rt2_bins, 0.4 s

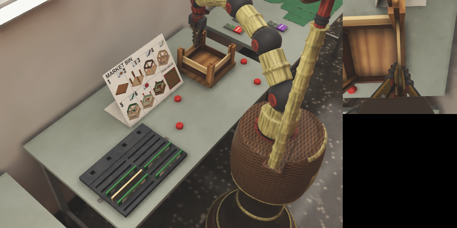R 660 -466 925, 0 0 -100, 99 -15 0, 7. Base. Camera -118 1140 2306, 34 -57 -75, -86 -50 0

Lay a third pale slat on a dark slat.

0 128 128 128 128 128 128 213 128 128 128
